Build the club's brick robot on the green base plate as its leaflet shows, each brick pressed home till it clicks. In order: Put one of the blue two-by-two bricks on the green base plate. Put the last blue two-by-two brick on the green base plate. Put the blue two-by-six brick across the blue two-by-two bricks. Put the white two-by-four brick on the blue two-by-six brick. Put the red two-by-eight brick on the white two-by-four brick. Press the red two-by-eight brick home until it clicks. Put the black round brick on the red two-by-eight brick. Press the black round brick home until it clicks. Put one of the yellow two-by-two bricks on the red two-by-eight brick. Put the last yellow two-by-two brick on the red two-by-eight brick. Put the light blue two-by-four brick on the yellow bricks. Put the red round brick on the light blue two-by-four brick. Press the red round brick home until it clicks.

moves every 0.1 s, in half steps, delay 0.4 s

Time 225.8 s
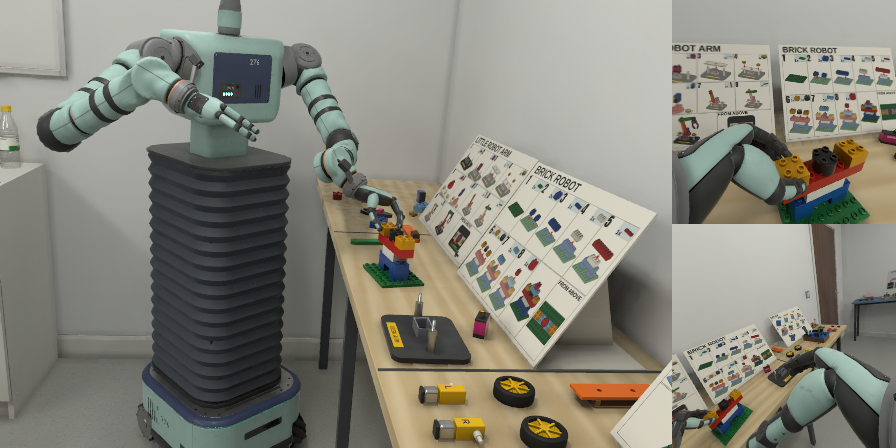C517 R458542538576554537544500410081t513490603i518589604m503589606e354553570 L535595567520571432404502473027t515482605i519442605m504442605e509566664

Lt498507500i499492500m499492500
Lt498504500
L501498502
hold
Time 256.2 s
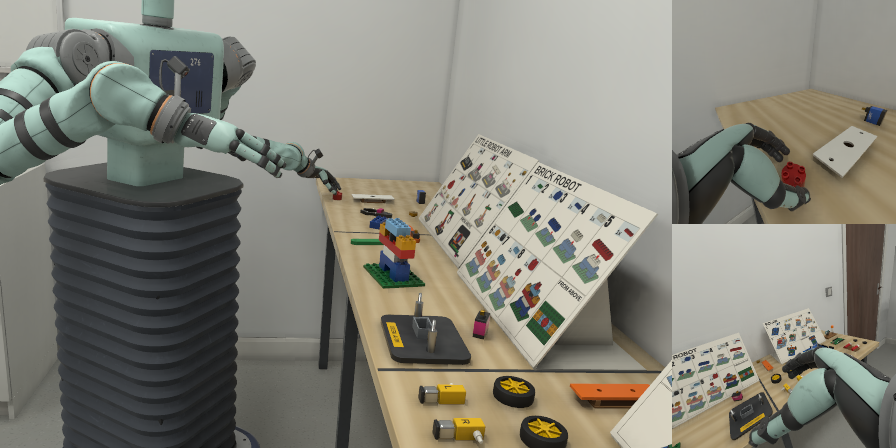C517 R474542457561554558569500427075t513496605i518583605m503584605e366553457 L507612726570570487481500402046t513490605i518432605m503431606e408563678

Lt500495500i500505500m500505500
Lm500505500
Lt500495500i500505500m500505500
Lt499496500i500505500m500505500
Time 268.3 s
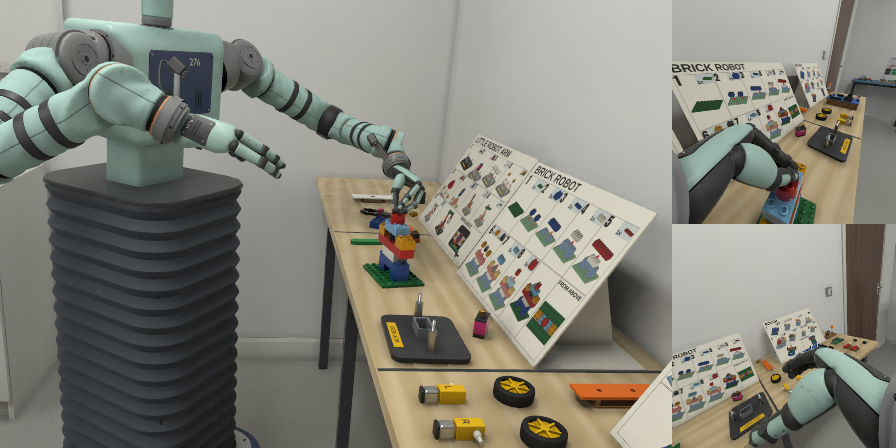C517 R474542457561554558569500427075t513496605i518583605m503584605e366553457 L538581553465569436413501549000t512467605i518459605m504464602e499549658

hold
Li500498500
Lt500497499
hold
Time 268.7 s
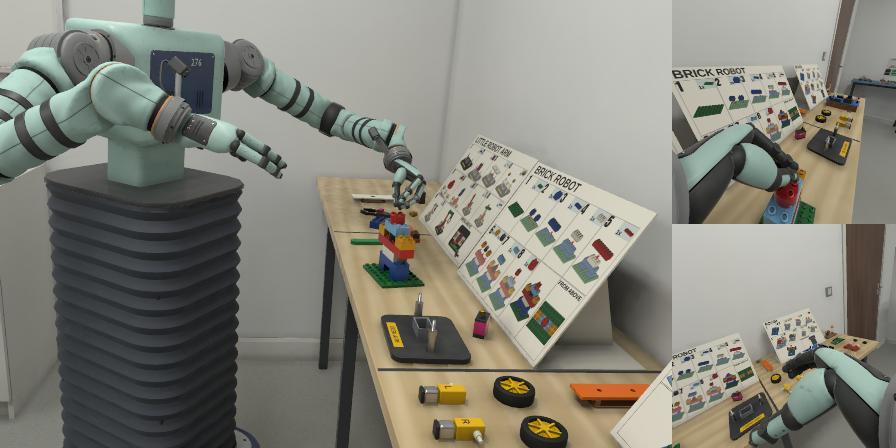C517 R474542457561554558569500427075t513496605i518583605m503584605e365553457 L538577553464568436413500549000t512466604i518460605m503460604e500547659

hold
hold
hold
hold
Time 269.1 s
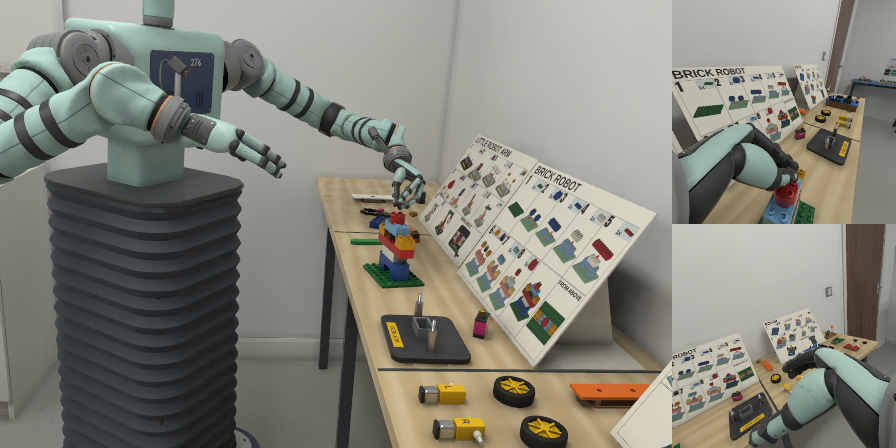C517 R474542457561554558569500427075t513496605i518583605m503584605e365553457 L538577553464568436413500549000t512466604i519459605m503459605e500547659

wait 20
Rt500496499i500504500m500503500 L498470505t500498499i501498500m500499500
Rt500494499i500506500m500506500 L498444516t499511502i502486504m499486504
L493440546t499533502i502464503m498470504e493462540
Ri500502500 L489448578t500544498i501454499m500457501e477454564
Ri500501500 L488456596t501536496i499465497m501467498e465446576
Rt500499500 L489466598i498479495m502479497
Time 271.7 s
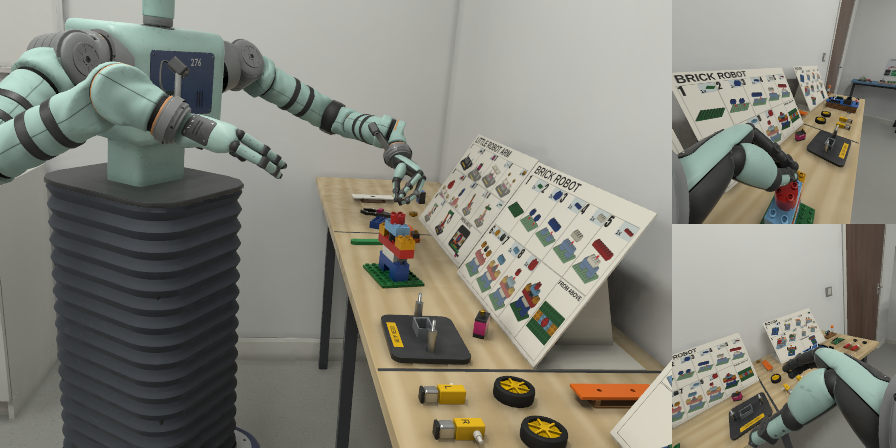C517 R474542457561554558569500427078t513494605i518585605m503585606e365553457 L538573554465568436413500549000t512466604i519459605m503459605e500546660

L491474586t501508498m501490497
L492480568i499496499
L494488537
hold
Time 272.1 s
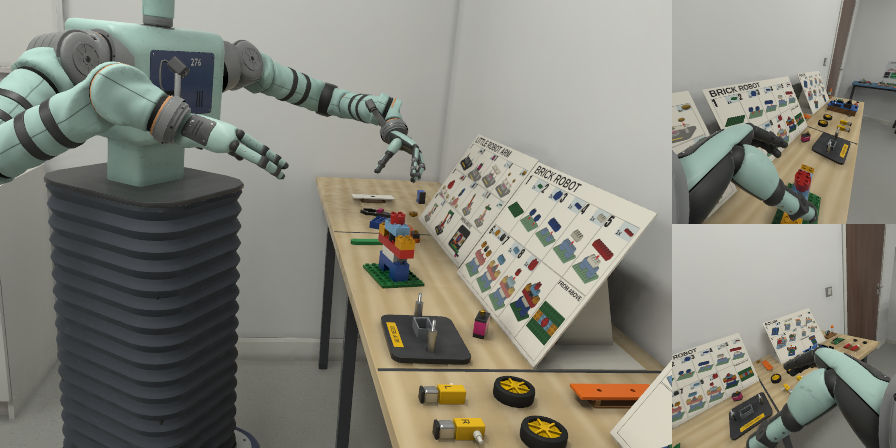C517 R474542457561554558569500427081t513490603i518589604m503589605e365553458 L537562571465569436413501549077t512507604i520416606m503418607e495535673

L498498501t501499500i499501500
hold
hold
hold
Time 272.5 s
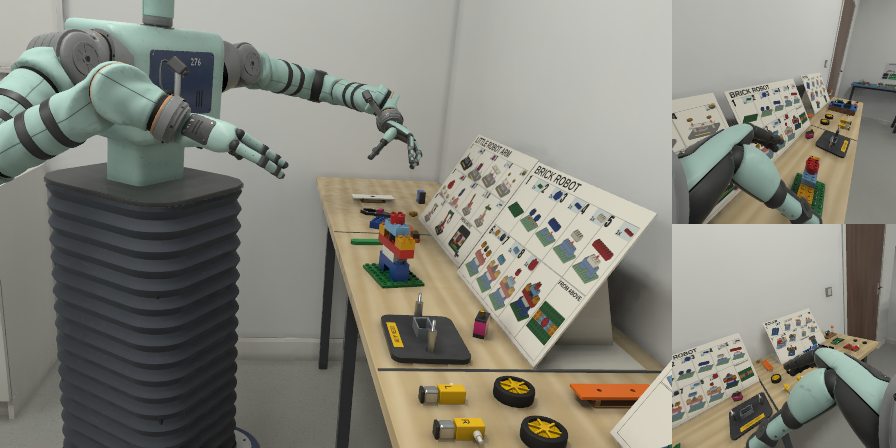C517 R474542457561554558569500427081t513489603i518588605m503589605e366553458 L535559583465568436413501549080t512512603i519410604m503411605e488527683

hold
hold
hold
hold
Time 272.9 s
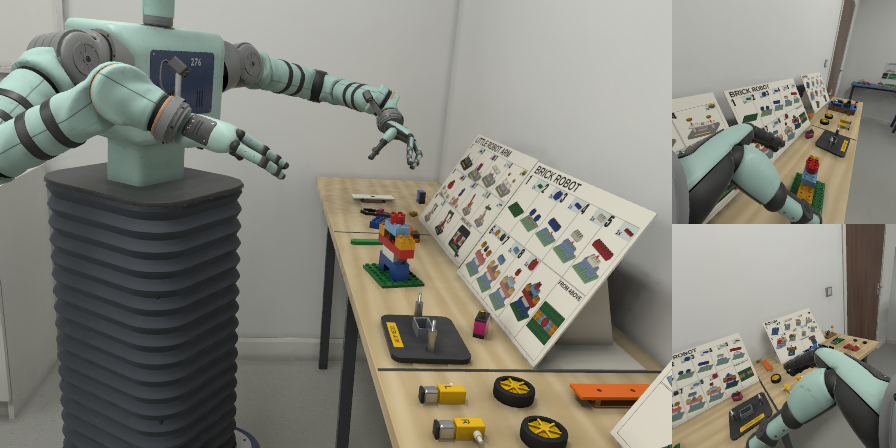C517 R474542457561554558569500427081t513489603i518588605m503589605e366553458 L535559583465568436413500549080t513510603i517414605m503411605e488527683

hold
hold
hold
hold
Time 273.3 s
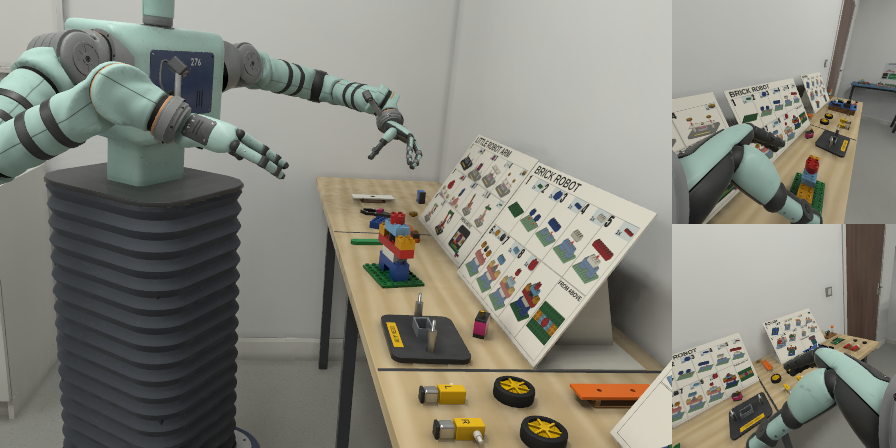C517 R474542457561554558569500427081t513489603i518588605m503589605e366553458 L535559583465568436413500549080t513511603i517414605m503411605e488527683

hold
hold
hold
hold
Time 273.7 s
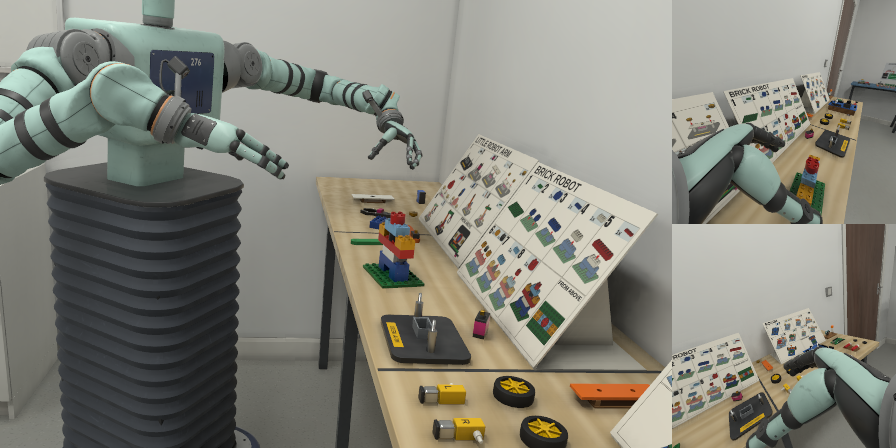C517 R474542457561554558569500427081t513489603i518588605m503589605e366553458 L535559583465568436413500549080t513511603i517414605m503411605e488527683

done
